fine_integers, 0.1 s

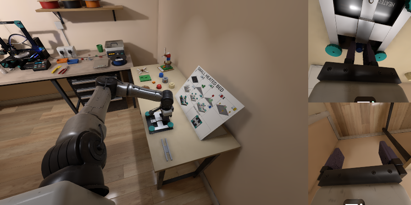R 351 -121 937, 0 0 -100, -1 100 0, 94. L 398 523 839, 0 0 -100, 6 100 0, 23. Base. Head 73 45. Camera 184 78 1462, 21 68 -70, 96 -29 0
35068,-12112,93744,-164,31399,-57,9400,39788,52328,83885,867,31401,4,2299,0,0,0,12718,7804

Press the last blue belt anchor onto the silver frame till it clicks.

35072,-12105,93739,-164,31398,-56,9400,39791,53010,85637,860,31417,13,2999,-7,5,3,12713,7804
